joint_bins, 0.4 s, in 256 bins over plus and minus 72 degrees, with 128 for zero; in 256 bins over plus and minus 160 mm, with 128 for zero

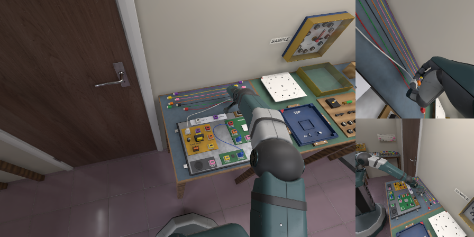R joints -67 68 56 11 -32, 369 722 23, 38 7 -92, -4 100 6, 1, tips 19 36 107, 18 60 108, 6 44 64. Torso joints 640. Base. Head 77 58. Camera -45 240 742, 11 51 -85, 98 -22 0

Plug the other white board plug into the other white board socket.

130 117 143 118 190 0 127 123 133 127 133 132 128 129 126 128 128 128 128 128 128
